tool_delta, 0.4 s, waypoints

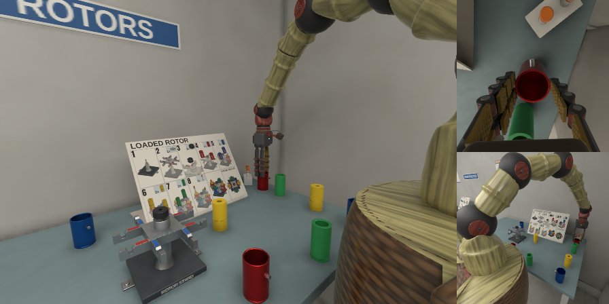R 155 261 922, 0 100 1, 60 -1 80, 51. Base. Camera 349, 0 18 98, 100 2 0

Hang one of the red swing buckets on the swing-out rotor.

R494460453501500504495 B500500500
